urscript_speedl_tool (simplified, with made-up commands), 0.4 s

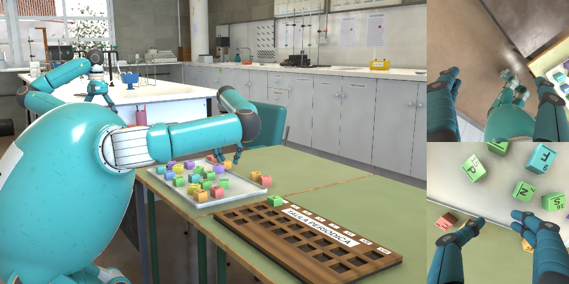R 45 408 1455, 0 100 0, -81 0 59, 44, tips 0 -31 146, 12 30 147, -12 30 147. L -480 273 1693, -1 100 1, 97 1 -25, 126, tips 0 75 145, 12 -74 147, -12 -74 147. Base. Camera 1251, -1 23 97, 100 2 0

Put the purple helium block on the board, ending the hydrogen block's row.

right: speedl(in_tool([-0.095, 0.160, 0.032, -0.01, 0.01, -0.29]), a=5)
right: rq_move(165)
right: set_thumb([0.000, 0.000, 0.000])
right: set_index([0.000, 0.000, 0.000])
right: set_middle([0.000, 0.000, 0.000])
left: speedl(in_tool([0.000, 0.000, 0.000, 0.00, 0.00, 0.00]), a=5)
left: rq_move(0)
left: set_thumb([0.000, 0.000, 0.000])
left: set_index([0.000, 0.000, 0.000])
left: set_middle([0.000, 0.000, 0.000])
set_base([0.000, 0.000, 0.000])
